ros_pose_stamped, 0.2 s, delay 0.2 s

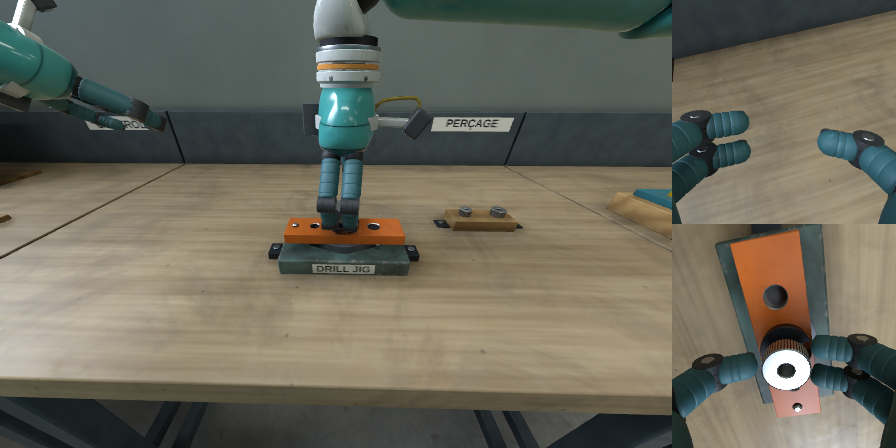R 455 -11 916, 0 0 -100, -99 15 0, 35, tips 0 -27 129, 12 26 131, -12 26 131. L 551 284 1016, 79 -21 -58, -32 -94 -9, 45, tips 0 32 129, 12 -31 130, -12 -30 130. Base. Head 0 32. Camera 198 0 1065, 85 0 -53, 0 -100 0
right_pose: {position: {x: 0.4555, y: -0.0108, z: 0.9159}, orientation: {x: -0.653, y: 0.757, z: -0.001, w: 0.002}}
right_gripper: {position: 0.0350}
right_thumb: {thumb_x: 0.0000, thumb_y: -0.0266, thumb_z: 0.1293}
right_index: {index_x: 0.0115, index_y: 0.0257, index_z: 0.1305}
right_middle: {middle_x: -0.0115, middle_y: 0.0255, middle_z: 0.1307}
left_pose: {position: {x: 0.5515, y: 0.2839, z: 1.0159}, orientation: {x: 0.873, y: -0.166, z: 0.457, w: 0.033}}
left_gripper: {position: 0.0452}
left_thumb: {thumb_x: 0.0000, thumb_y: 0.0316, thumb_z: 0.1293}
left_index: {index_x: 0.0115, index_y: -0.0308, index_z: 0.1301}
left_middle: {middle_x: -0.0115, middle_y: -0.0305, middle_z: 0.1301}
base: {forward: 0.0000, left: 0.0000, turn_left: 0.000}
head: {pan: 0.001, tilt: 0.558}

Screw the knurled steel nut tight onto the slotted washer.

right_pose: {position: {x: 0.4544, y: -0.0099, z: 0.9162}, orientation: {x: -0.929, y: 0.371, z: -0.004, w: 0.001}}
right_gripper: {position: 0.0349}
right_thumb: {thumb_x: 0.0000, thumb_y: -0.0262, thumb_z: 0.1296}
right_index: {index_x: 0.0115, index_y: 0.0254, index_z: 0.1305}
right_middle: {middle_x: -0.0115, middle_y: 0.0256, middle_z: 0.1306}
left_pose: {position: {x: 0.5515, y: 0.2837, z: 1.0158}, orientation: {x: 0.873, y: -0.166, z: 0.457, w: 0.033}}
left_gripper: {position: 0.0457}
left_thumb: {thumb_x: 0.0000, thumb_y: 0.0322, thumb_z: 0.1294}
left_index: {index_x: 0.0115, index_y: -0.0309, index_z: 0.1300}
left_middle: {middle_x: -0.0115, middle_y: -0.0298, middle_z: 0.1301}
base: {forward: -0.0002, left: 0.0001, turn_left: 0.000}
head: {pan: -0.001, tilt: 0.557}
